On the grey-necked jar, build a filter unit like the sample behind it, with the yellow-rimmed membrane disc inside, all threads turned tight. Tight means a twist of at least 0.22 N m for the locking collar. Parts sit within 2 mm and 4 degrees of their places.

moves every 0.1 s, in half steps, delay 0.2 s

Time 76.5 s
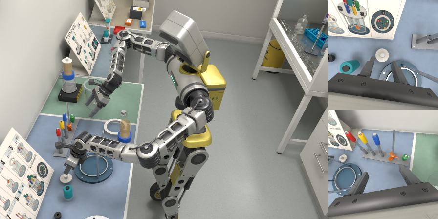C540 R435773561443578476462500592086e472710643 L427794481463593507520500598047e514729453

L488540501
L484552502
L485554503
L487546502
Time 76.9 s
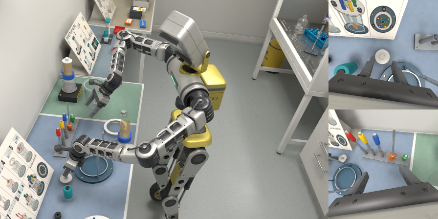C540 R435773561443578476462500592086e472710643 L426798481463593508520500598047e513731455

L490534500
L493522500
L496512501
L498506501
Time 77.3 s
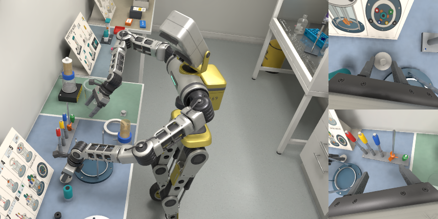C540 R435773561443578476462500592086e472710643 L423809482463593508520500598047e510736462

hold
hold
L500500500500500500468
hold
hold
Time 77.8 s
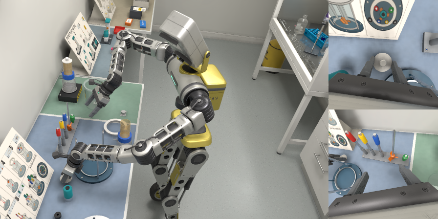C540 R435773561443578476462500592086e472710643 L422810482463593508520500598047e509736463

hold
hold
L500500500500500500496
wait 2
L500488500
L500472500
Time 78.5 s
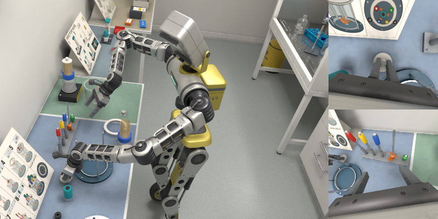C540 R435773561443578476462500592086e472710643 L422810482463593508520500598017e509736463

L500448500500504500500
L502426499500508500500
L501406502500514500500
L504398505500520500500
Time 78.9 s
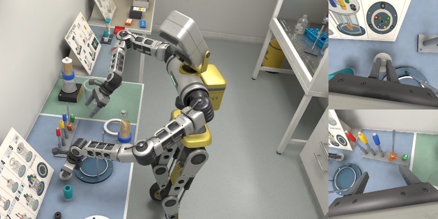C540 R435773561443578476462500592086e472710643 L422802482463593508522500598017e510734460

L506394505500524500500e501448474
L510396507502526499500e505448476
L515396511502528499500
L521398515500528500500
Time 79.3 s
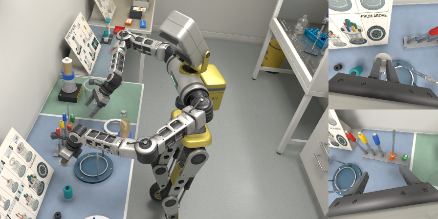C540 R435773561443578476462500592086e472710643 L423779483465593514537500593017e511724454

L528402522500530500500
L538410529500534500500
L557424538500534500500
L571442547502532499500
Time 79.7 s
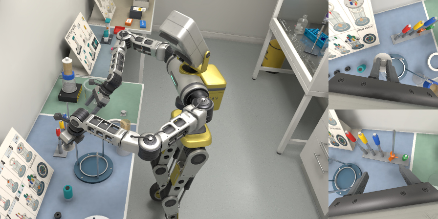C540 R435773561443578476462500592086e472710643 L429758487469592521557500582017e513714450

L581468553502530499500
L587488558499528498500
L591502560499526498500
L591506560502524499500
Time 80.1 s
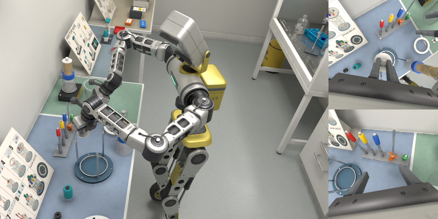C540 R435773561443578476462500592086e472710643 L445747497474592528575501567017e518710445

L591508560502524499500
L591510560502524499500
L592510562502524499500e510502493
L590510558500524497500e502498499
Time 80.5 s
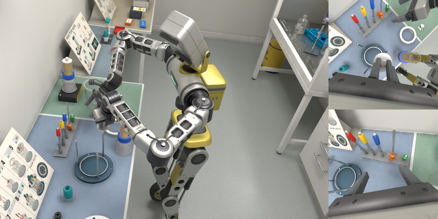C540 R435773561443578476462500592086e472710643 L462748509479593532585501553017e523711441

L582512554500522497500
L571516547502520499500
R500500500 L547518530500514500500
L523518515
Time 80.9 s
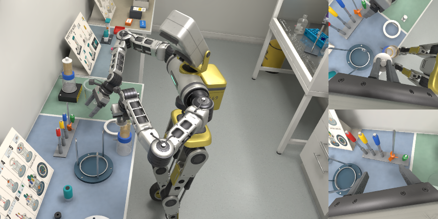C540 R435773561443578476462500592086e472709643 L481750522486593535593500537017e523711440

L508518507
L501516502
L500512500
L500506500
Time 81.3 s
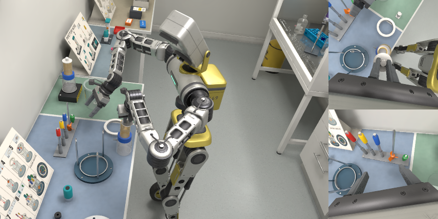C540 R435773561443578476462500592086e472709643 L488754526488593536595500532017e523714441

L500502500
hold
hold
L498502507
L495502516
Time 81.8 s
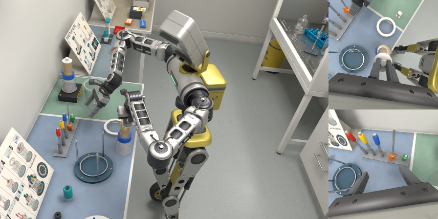C540 R435773561443578476462500592086e472709643 L488755526488593536595500532017e523715441

L490504530
L487508537
L491510531
L494510519
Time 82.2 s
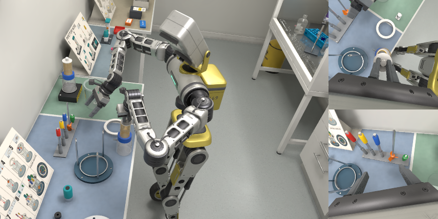C540 R435773561443578476462500592086e472709643 L487756530488593536595500532017e519715444

L499512508
L500514503
L500514500
L500514500
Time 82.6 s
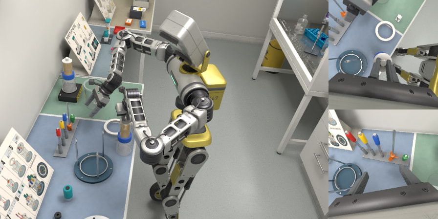C540 R435773561443578476462500592086e472709643 L485758535488593536595500532017e516717447

L500510500
L500504500500500500521
hold
hold
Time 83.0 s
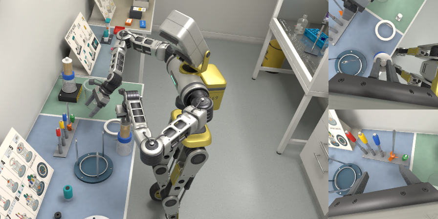C540 R435773561443578476462500592086e472709643 L485761535488593536595500532017e516718447

hold
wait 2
L502488496
L501474492
L501450492507500502500
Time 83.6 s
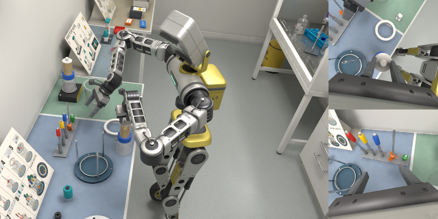C540 R435773561443578476462500592086e472709643 L485761535488593536595500532038e516718447

L502430496514500505500
L499418506519500506500
L495420514525502507500e517476483
L495438514522502506500e513486488
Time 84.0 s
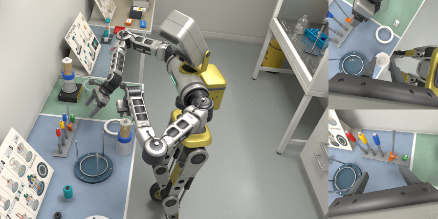C540 R435773561443578476462500592086e472709643 L486751533486590540595500532038e518714445

L496462508512500503500e505492496
L499482506506500501500e500500500
Le500500500
L500502500
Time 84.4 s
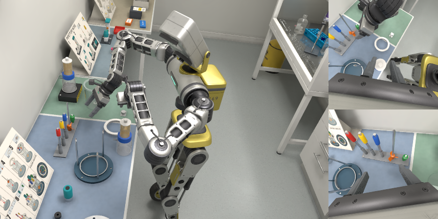C540 R435773561443578476462500592086e472710643 L485737536482583553595500531038e521711442

hold
hold
hold
hold
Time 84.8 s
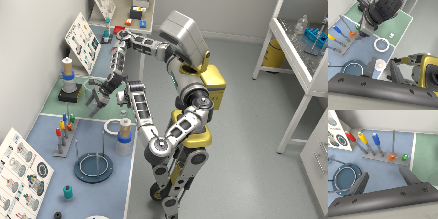C540 R435773561443578476462500592086e472710643 L485737536483583553595500531038e521711442

hold
hold
hold
hold
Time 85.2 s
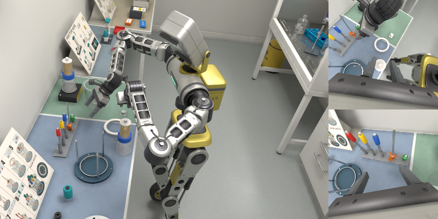C540 R435773561443578476462500592086e472710643 L485737536483583553595500531038e521711442

done
